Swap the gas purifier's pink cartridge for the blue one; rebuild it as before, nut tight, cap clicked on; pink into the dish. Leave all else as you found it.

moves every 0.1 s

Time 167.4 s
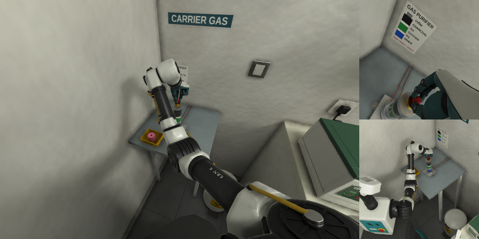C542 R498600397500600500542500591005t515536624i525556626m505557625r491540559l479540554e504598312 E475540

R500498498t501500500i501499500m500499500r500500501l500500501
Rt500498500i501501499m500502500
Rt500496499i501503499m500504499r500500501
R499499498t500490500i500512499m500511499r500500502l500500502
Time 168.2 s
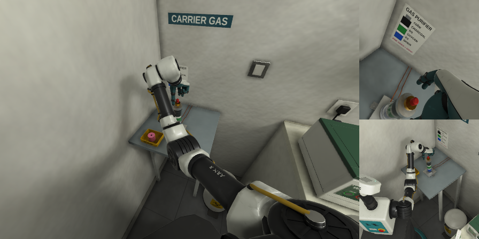C542 R498595397500600500542500591089t515495625i525600626m506598626r491540563l479539558e503596313 E475540

R514475492504500509500i499511498r499500502l500500502
R522483488506500514500m500505500
R527491487507500516500r500500502
R527496487507500516500
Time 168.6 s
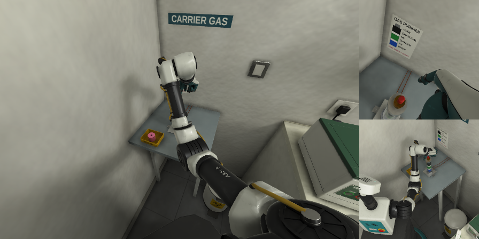C542 R506590394481598509542500591096t515488623i524602625m506607625r490540566l479539559e512600314 E475540

R526498487507500516500r500501501
R525497487507500516500
R526497487507500516500
R526497488507500516500
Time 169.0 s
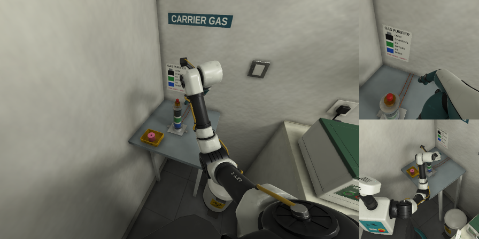C542 R514589390463591518542500591096t515488623i524602625m506607626r490540566l479539560e532610312 E475540

R525498488507500515500
R522498489507500513500
R516498490505500511500
R509497493503500508500
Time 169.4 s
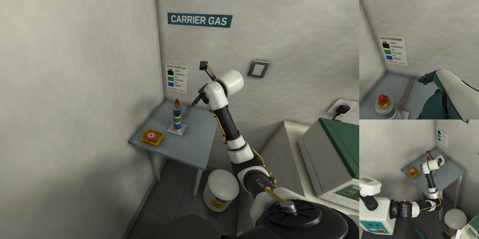C542 R523589386446580526542500591096t515488623i524602625m506607626r490540566l479539560e560613305 E475540

hold
hold
R498499499
hold
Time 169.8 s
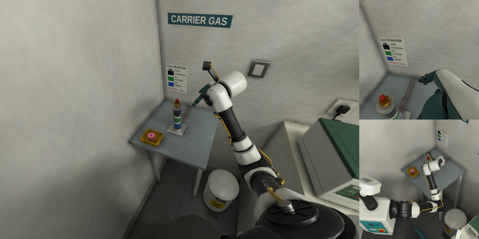C542 R523589386444579526542500591096t515488623i524602625m506607626r490540566l479539560e566612304 E475540

hold
hold
hold
hold
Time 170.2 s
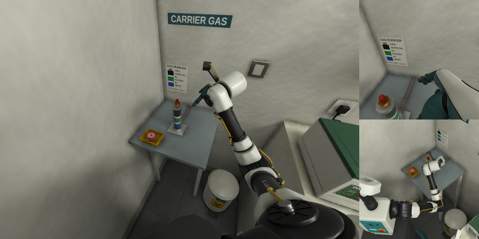C542 R523589386444579526542500591096t515488623i524602625m506607626r490540566l479539560e567612304 E475540

hold
hold
hold
hold
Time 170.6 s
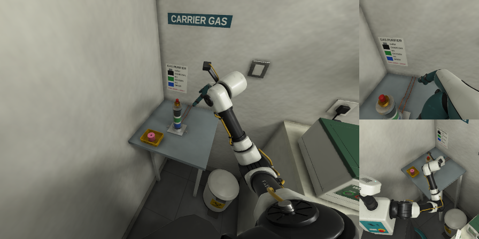C542 R523589386444579526542500591096t515488623i524602625m506607626r490540566l479539560e567612304 E475540

hold
hold
hold
hold
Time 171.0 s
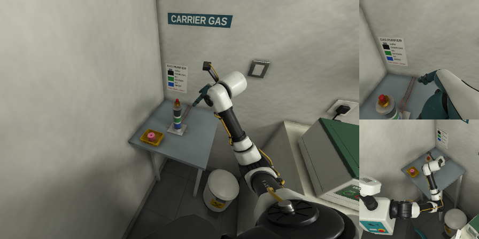C542 R523589386444579526542500591096t515488623i524602625m506607626r490540566l479539560e567612304 E475540

done
